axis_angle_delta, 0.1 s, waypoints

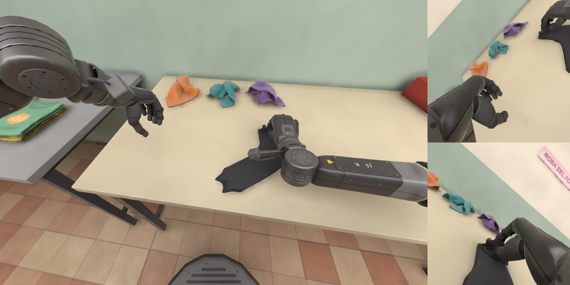R 596 -213 34, 68 -8 -72, 72 -10 69, 0, tips 15 38 125, 21 54 126, 9 54 128, -13 48 122, -27 49 110. L 498 171 133, 0 1 -100, -92 39 0, 37, tips 15 -21 124, 21 -72 125, 4 -73 125, -13 -73 121, -28 -75 109. Base. Head 0 34. Camera 206 0 398, 66 0 -75, 0 -100 0

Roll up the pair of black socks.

right position: 0.1 0.0 0.2; rotation: 0.00 1.00 0.00 1.9; gripper: 0.0; thumb: 0.0 0.0 -0.4; index: 0.0 0.7 -0.2; middle: -0.5 0.8 -0.2; ring: 0.0 1.6 0.0; little: -0.3 1.9 0.1
left position: 0.0 0.0 0.0; gripper: 3.7; thumb: 0.0 0.0 0.0; index: 0.1 0.0 0.1; middle: 0.0 0.1 -0.1; ring: 0.0 0.0 0.0; little: 0.0 0.0 0.0
base: 0.0 0.0 0.0
head: -0.1 0.0
